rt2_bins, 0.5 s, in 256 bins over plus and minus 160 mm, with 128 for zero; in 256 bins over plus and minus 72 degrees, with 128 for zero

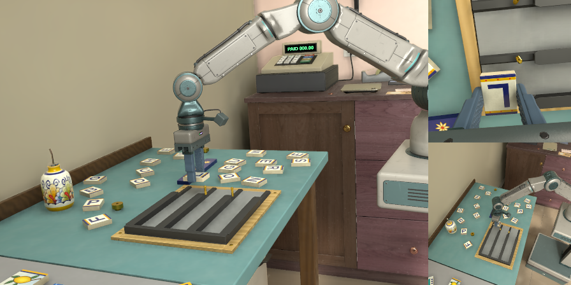R 580 363 54, 0 0 -100, -14 99 0, 41. Base. Camera -83 1309 398, 52 -82 -22, -85 -52 -8

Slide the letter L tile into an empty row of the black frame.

0 127 128 116 128 128 128 184 128 128 128
